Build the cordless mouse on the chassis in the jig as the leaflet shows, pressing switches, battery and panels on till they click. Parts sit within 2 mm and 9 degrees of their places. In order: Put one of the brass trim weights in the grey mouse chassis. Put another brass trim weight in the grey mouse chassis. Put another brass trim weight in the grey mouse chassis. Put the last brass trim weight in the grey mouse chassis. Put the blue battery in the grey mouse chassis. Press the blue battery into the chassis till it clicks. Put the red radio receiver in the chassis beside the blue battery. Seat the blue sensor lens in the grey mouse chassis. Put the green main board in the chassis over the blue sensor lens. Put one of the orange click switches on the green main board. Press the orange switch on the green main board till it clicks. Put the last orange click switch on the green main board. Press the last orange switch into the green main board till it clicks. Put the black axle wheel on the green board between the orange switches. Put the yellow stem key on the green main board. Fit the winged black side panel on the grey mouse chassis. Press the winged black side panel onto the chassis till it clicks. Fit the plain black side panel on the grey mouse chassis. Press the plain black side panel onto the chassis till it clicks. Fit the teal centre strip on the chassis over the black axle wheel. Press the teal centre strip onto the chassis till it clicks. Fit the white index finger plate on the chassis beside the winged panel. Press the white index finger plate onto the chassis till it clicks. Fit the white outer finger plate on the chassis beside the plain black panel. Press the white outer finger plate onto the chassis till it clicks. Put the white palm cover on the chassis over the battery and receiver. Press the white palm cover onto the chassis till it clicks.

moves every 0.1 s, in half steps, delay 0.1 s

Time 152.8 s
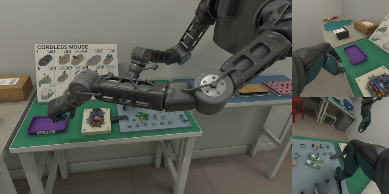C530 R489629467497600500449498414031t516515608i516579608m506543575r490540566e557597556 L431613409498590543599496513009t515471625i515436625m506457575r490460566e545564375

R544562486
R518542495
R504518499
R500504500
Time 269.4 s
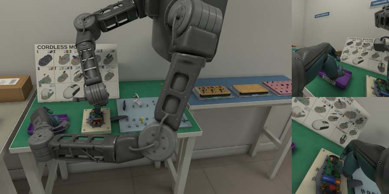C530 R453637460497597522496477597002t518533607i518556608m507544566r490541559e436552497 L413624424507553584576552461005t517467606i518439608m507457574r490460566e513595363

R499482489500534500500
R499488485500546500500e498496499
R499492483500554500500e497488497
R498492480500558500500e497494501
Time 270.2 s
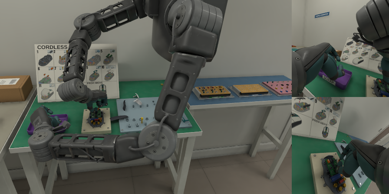C530 R453633453510597521557477579002t518533607i518556608m507544566r490541559e436553500 L413624424507553584576552461005t517467606i518439608m507457574r490460566e513594363

R499498464498556499500e503514511
R499500458500558500500e505514506
R498500453500558500500e505514506
R497500455498556499500
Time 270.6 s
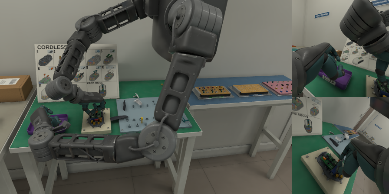C530 R453632446517597515583477550002t518533607i518556608m507544566r490541559e436555502 L413624424507553584576552461005t517467606i518439608m507457574r490460566e513594363

R498500461498548499500
R500500468500538500500i501495498
R500500481500524500500
hold
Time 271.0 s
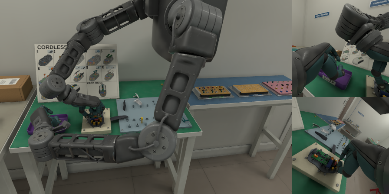C530 R453632438521597509595477522002t518533607i518556609m507544566r490541559e437558504 L413624424507553584576552461005t517467606i518439608m507457574r490460566e513595363

hold
hold
hold
R500500513499484502500
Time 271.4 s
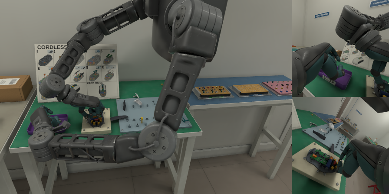C530 R453632437521597508595477520001t518533607i519556609m507544566r490541559e437559504 L413624424507553584576552461005t517467606i518439608m507457574r490460566e513595363

R500500527499468502500
R502500539499454504500
R503502545498446506500
R501502551498442506500
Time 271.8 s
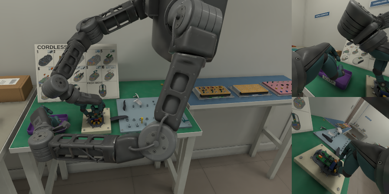C530 R453632443517598512588480542001t518533607i519556609m507544566r490541559e437558504 L413624424507553584576552461005t517467606i518439608m507457574r490460566e513595363

R501502551500442506500
R501502542500442506500
R502504534500440506500
R503504524500442506500e495480482
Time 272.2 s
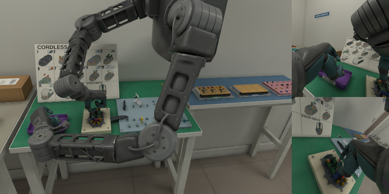C530 R453633453507599515565484574001t518533607i519556609m507544566r490541559e436555505 L413624424507553584576552461005t517467606i518439608m507457574r490460566e513595363

R503504518500442506500e496478480
R501506515498442506500e497482482
R501508515498442506500e498484487
R503508516500442506500e497480484
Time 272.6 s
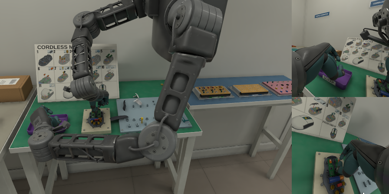C530 R453634457497599515530486594001t518533607i519556609m507544566r490541559e435551502 L413624424507553584576552461005t517467606i518439608m507457574r490460566e513595363

R501508515500446506500
R503514511499458504500
R502518507499474502500
R501514503
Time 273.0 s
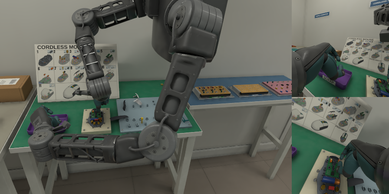C530 R453636459489599512498488599001t518533607i519556609m507544566r490541559e434548499 L413624424507553584576552461005t517467606i518439608m507457574r490460566e513595363

hold
R498500499500500500500
hold
R500500500
hold
R500502500
R499504502
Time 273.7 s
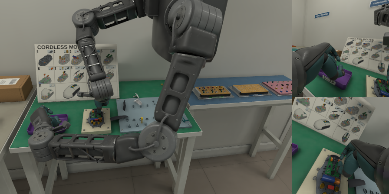C530 R453638459489599512495487599001t518533607i519556609m507544566r490541559e435548498 L413624424507553584576552461005t517467606i518439608m507457574r490460566e513595363

hold
R500504500
R500504500
hold
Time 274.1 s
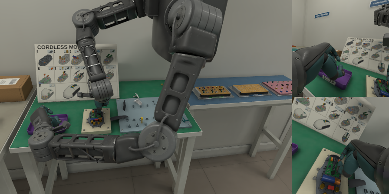C530 R453638460489599512495487599001t518533607i519556609m507544566r490541559e435549498 L413624424507553584576552461005t517467606i518439608m507457574r490460566e513595363

hold
hold
hold
hold
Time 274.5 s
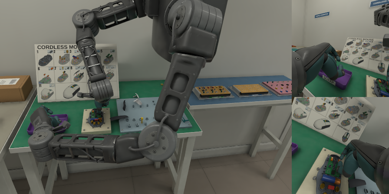C530 R453638460489599512495487599001t518534606i519556609m507544566r490541559e435549498 L413624424507553584576552461005t517467606i518439608m507457574r490460566e513595363

R500502500
hold
hold
hold
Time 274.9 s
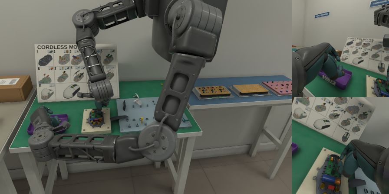C530 R453638460489599512495487599001t518534606i519556609m507544566r490541559e435549498 L413624424507553584576552461005t517467606i518439608m507457574r490460566e513595363

hold
hold
hold
hold
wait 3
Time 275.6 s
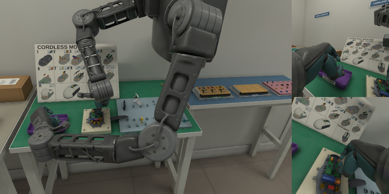C530 R453638460489599512495487599001t518534606i519556609m507544566r490541559e435549498 L413624424507553584576552461005t517467606i518439608m507457574r490460566e513595363

hold
hold
hold
hold
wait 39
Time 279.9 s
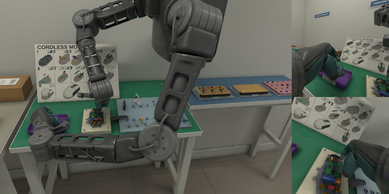C530 R453638460489599512495487599001t518534606i519556609m507544566r490541559e435549498 L413624424507553584576552461005t517467606i518439608m507457574r490460566e513595363

hold
hold
hold
hold
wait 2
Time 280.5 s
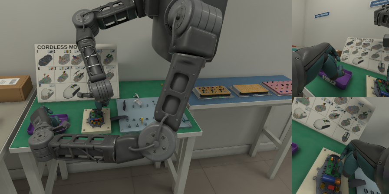C530 R453638460489599512495487599001t518534606i519556609m507544566r490541559e435549498 L413624424507553584576552461005t517467606i518439608m507457574r490460566e513595363

hold
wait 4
R500498500
R500496500
R500496500501498498500
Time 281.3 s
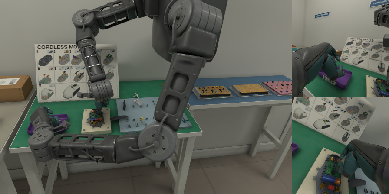C530 R453638460489599512495487599001t518534606i519556609m507544566r490541559e435549498 L413624424507553584576552461005t517467606i518439608m507457574r490460566e513595363

R500498500501496492500
R498498499502492486500
R498500499504492482500
R499500497503492484500
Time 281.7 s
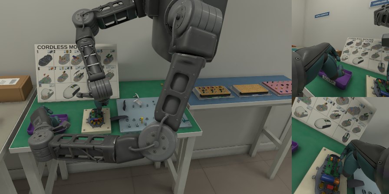C530 R453638460493599512491487599001t518534606i519556609m507544566r490541559e434548499 L413624424507553584576552461005t517467606i518439608m507457574r490460566e513595363

R501500498502494488500
hold
hold
hold
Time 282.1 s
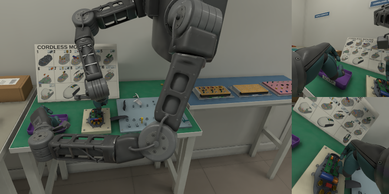C530 R453638459501599514486487598001t518534606i519556609m507544566r490541559e434548499 L413624424507553584576552461005t517467606i518439608m507457574r490460566e513595363

R499500502502494494500
R499502504503490490500
R499502504502492492500
R500502500
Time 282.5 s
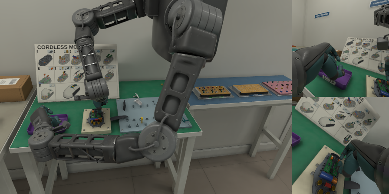C530 R453638460503599514484486598001t518534606i519556609m507544566r490541559e434548499 L413624424507553584576552461005t517467606i518439608m507457574r490460566e513595363

hold
R500502500
R500502500
hold
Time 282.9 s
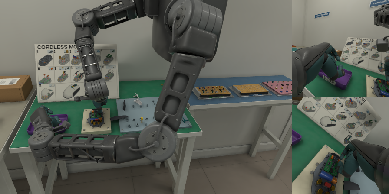C530 R453638460505599515481486597001t518534606i519556609m507544566r490541559e434548499 L413624424507553584576552461005t517467606i518439608m507457574r490460566e513595363

hold
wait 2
R500502500
hold
R500502500
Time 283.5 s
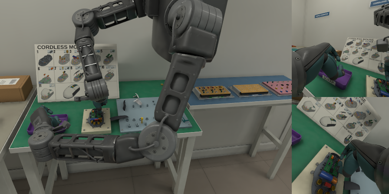C530 R453638460505599515481486597001t518534606i519556609m507544566r490541559e434548499 L413624424507553584576552461005t517467606i518439608m507457574r490460566e513595363

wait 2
Rt500501499i501497498
Rt501500500i500499500
Rt500498500i500502500
Rt500496500i499504500
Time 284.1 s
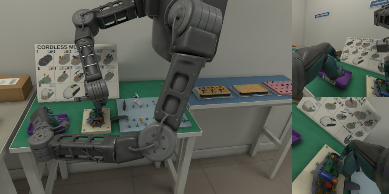C530 R453639460505599515481486597001t518533607i519556609m507544566r490541559e434548499 L413624424507553584576552461005t517467606i518439608m507457574r490460566e513595363

Ri499505500
Rt499501500i499504499m500500504r500499503
R500496500t500502500i500502499m500500506r500499505
R501490498m500500506r500499505
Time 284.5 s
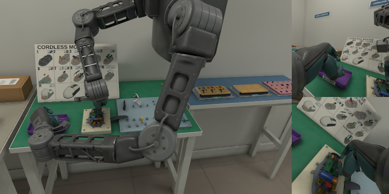C530 R453639460505599515481486597007t518530607i518561609m507544567r490541559e434548499 L413624424507553584576552461005t517467606i518439608m507457574r490460566e513595363

R501486498t500501500m500500504r500500504
hold
R500498500m500500502
Rr500500501
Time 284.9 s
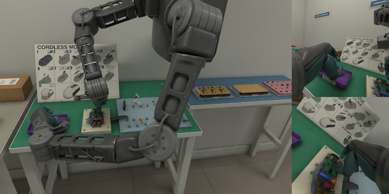C530 R453637459505599515481486597005t518532607i518562608m507543573r490540565e434547499 L413624424507553584576552461005t517467606i518439608m507457574r490460566e513595363

hold
R500500500496498499500t500505500i500495500
R500504500484498505500
R497506501472500510500i501495500
R499508504477502507500i501495500
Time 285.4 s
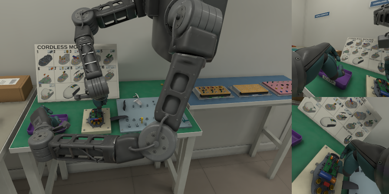C530 R453637459505599513480488597002t517535607i518559608m507543574r490540566e433547501 L413624424507553584576552461005t517467606i518439608m507457574r490460566e513595363

R497506501i501495500
R499508497t500501500i500495500
R501510498t500502500
R502512501t500504500
